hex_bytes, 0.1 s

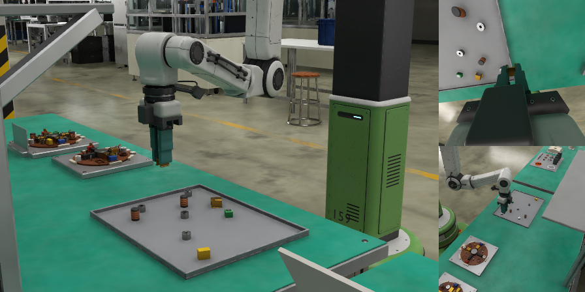R -127 319 1153, 0 100 -1, -61 0 79, 16. Base. Camera 411, 0 25 97, 100 1 0

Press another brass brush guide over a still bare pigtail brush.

81A9267FB800800800FF5800800800
